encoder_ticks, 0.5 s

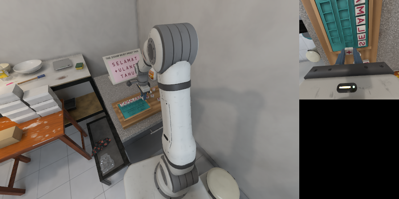R joints -1 21 111 0 48 -99, 538 6 95, 0 -1 -100, 98 17 0, 25. Torso joints 474. Base. Head -17 46. Camera 1 127 637, 66 -20 -72, -29 -96 0
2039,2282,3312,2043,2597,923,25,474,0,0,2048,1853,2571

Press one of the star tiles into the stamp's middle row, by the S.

2028,2293,3320,2049,2577,881,0,474,0,0,2048,1853,2571
